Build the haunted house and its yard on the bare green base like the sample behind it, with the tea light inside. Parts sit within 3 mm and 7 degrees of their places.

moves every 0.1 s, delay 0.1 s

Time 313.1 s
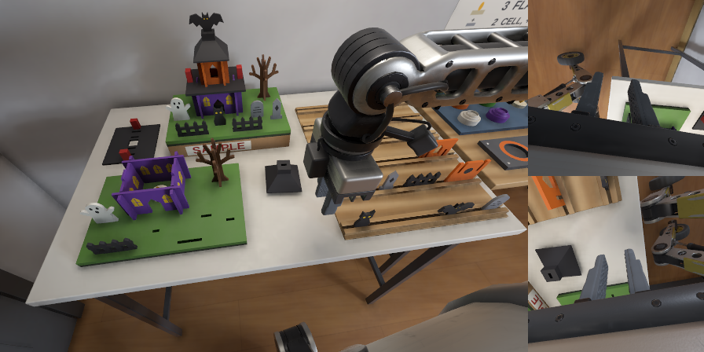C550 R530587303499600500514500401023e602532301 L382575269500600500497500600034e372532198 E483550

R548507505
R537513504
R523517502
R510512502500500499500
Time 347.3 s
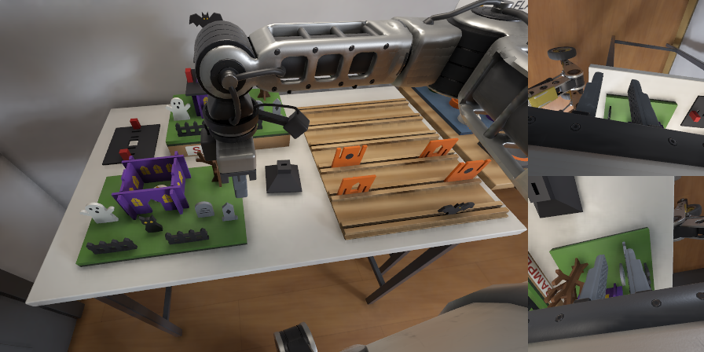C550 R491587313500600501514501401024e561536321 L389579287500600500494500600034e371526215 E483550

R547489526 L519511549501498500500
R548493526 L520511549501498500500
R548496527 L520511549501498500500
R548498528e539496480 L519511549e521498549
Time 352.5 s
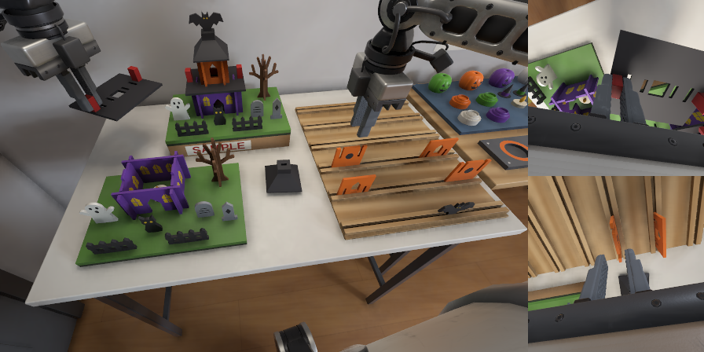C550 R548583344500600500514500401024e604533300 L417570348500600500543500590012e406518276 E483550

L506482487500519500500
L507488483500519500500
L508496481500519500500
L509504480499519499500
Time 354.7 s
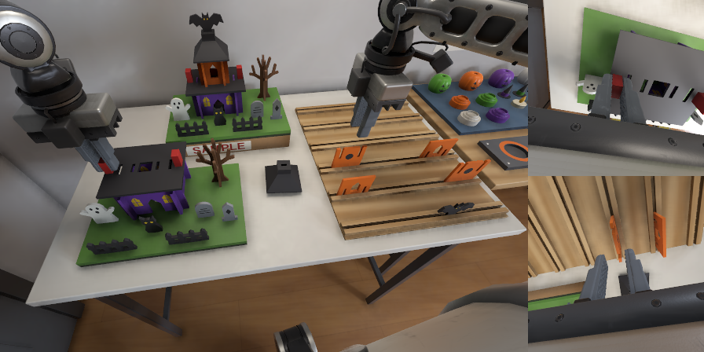C550 R548584344500600500514500401024e604534300 L429586321500600500599500514012e388523262 E483550

L500505500
L500505500
L500506500
L500506500
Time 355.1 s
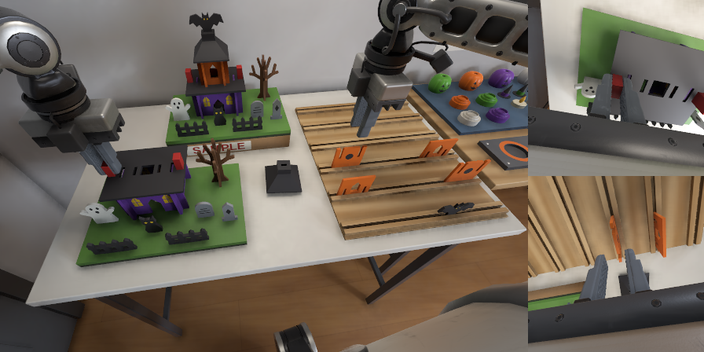C550 R548584344500600500514500401024e604534300 L429588321500600500599500514012e388525262 E483550

hold
hold
L500501500500500500522
hold
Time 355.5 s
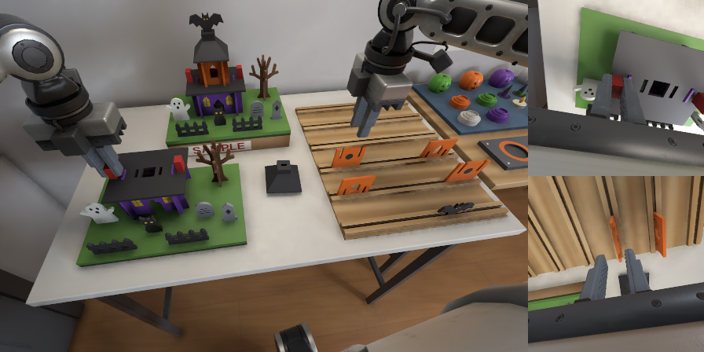C550 R548584344500600500514500401024e604534300 L429589321500600500599500514016e388525262 E483550

hold
hold
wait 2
R500508500 L499487499
R500516500 L496474496
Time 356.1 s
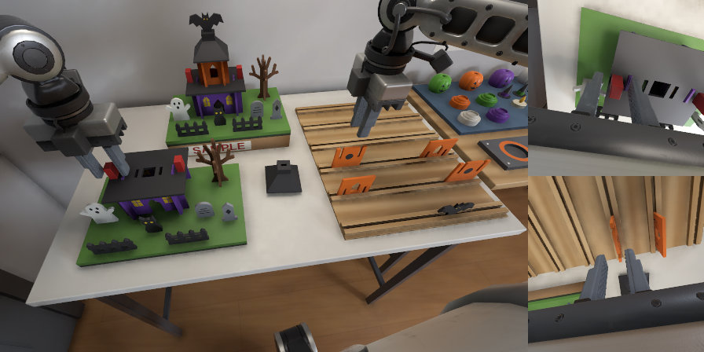C550 R548585344500600500514500401024e604534300 L429588320500600500599500514034e388524262 E483550

R500518500 L488470487500498500500
R500515500 L479474476500496500500
R500509500 L471481469500494500500e479490464
R500503500 L468487464500493500500
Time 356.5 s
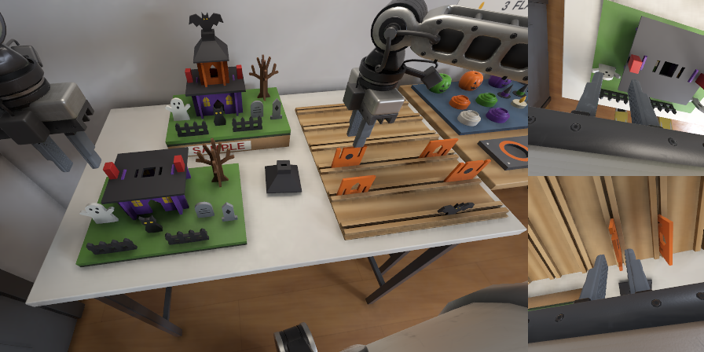C550 R548591344500600500514500401024e604536300 L423577313500600500598500518034e384521255 E483550

L466492462500492500500
L465495461499492500500
L465497461499492500500
L465498462500493500500
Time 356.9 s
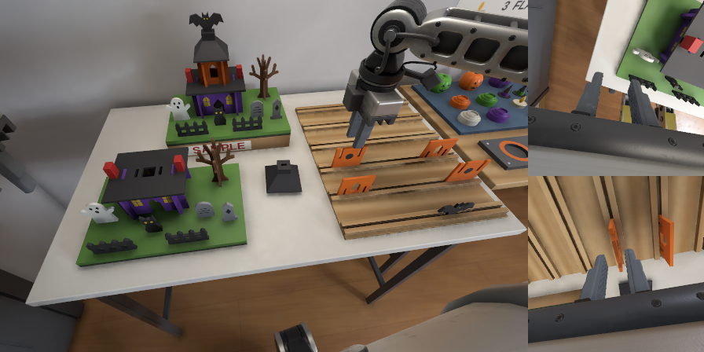C550 R548591344500600500514500401024e604536300 L406574295500600500595500531034e373522230 E483550

L465499462500493500500
L465499461499492500500
L465498461499492500500
L467499463499493500500
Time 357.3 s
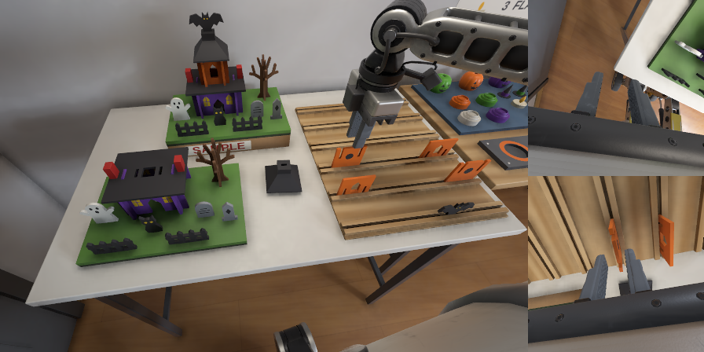C550 R548591344500600500514500401024e604536300 L391573278500600500591500541034e371528209 E483550

L473503470
L481506479500498500500
L490505489
hold
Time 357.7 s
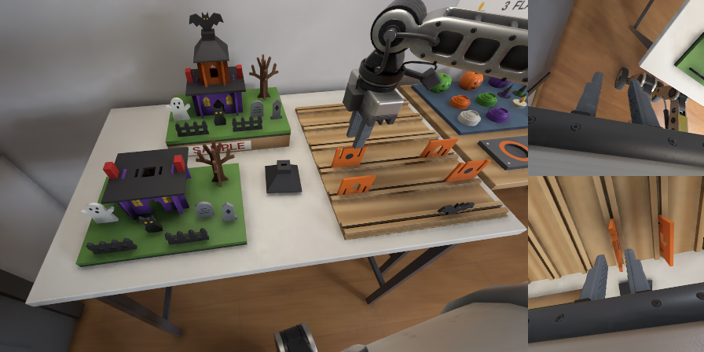C550 R548591344500600500514500401024e604536300 L382575268501600500589499545034e373532198 E483550

hold
hold
hold
hold
R500510500
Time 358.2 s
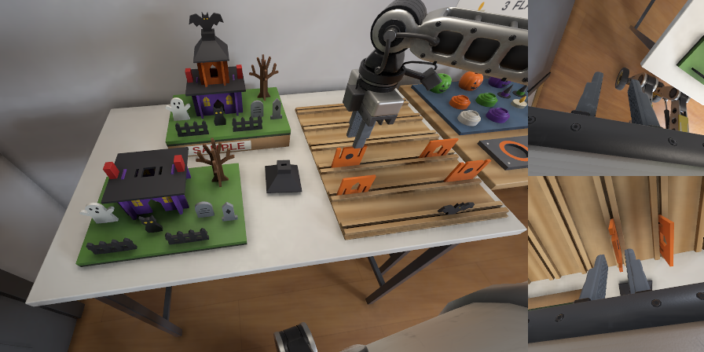C550 R548591344500600500514500401024e604536300 L382575268501600500589499545034e373532198 E483550

R500520499
R500524499
R500522500
R500513500
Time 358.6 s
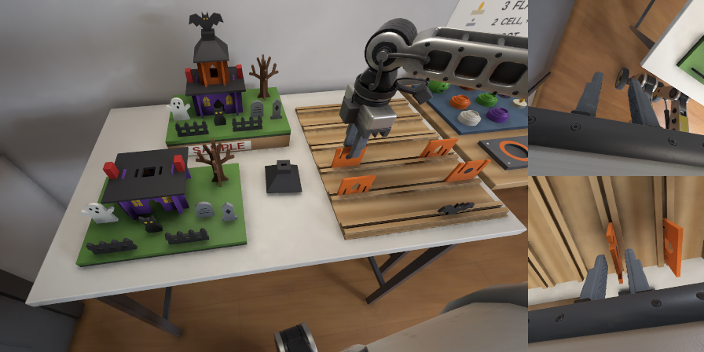C550 R548599344500600500514500401024e604538300 L382575268501600500589499545034e373532198 E483550

R500504500
hold
R500500500500500500476
hold
R500500500
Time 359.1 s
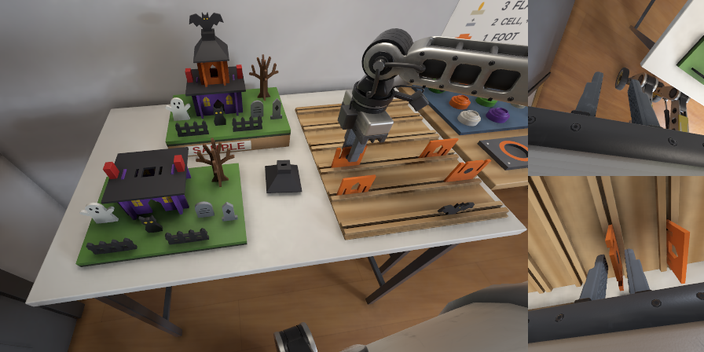C550 R548601344500600500514500401004e604539300 L382575268501600500589499545034e373532198 E483550

hold
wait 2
R500490500e501492500
R499478500e501490500
R494466499500499500500
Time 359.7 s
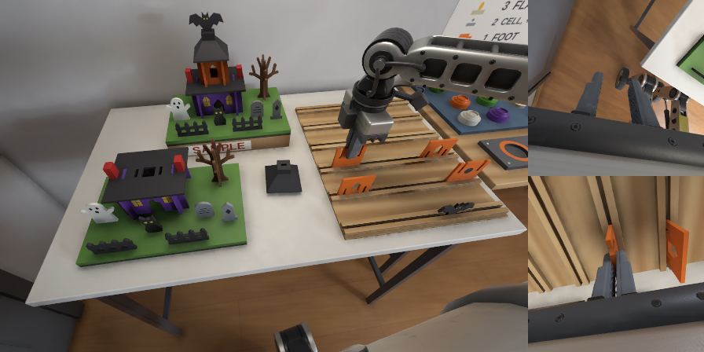C550 R548598344500600500514500401004e604536300 L382575268501600500589500545034e373532198 E483550

R487460497499497500500
R478460495499492500500
R471465494500486500500
R465471493500482500500
